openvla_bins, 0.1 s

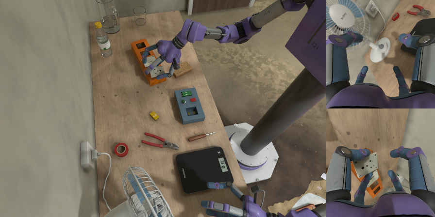R -56 -203 1080, -65 50 57, -66 -74 -11, 83, tips 0 -54 179, 50 0 178, 0 49 178, -55 2 179. L 158 349 742, -94 -7 34, 24 -84 49, 137, tips 0 79 179, 78 0 179, 0 -78 179, -78 0 179. Camera 947, 0 -50 -86

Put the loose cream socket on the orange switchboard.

128 130 130 128 128 128 104 128 127 128 128 128 128 128 128 128 127 129 128 128 128 128 128 128 128 179 128 128 128 128 128 128 128 128 128 128 128 128
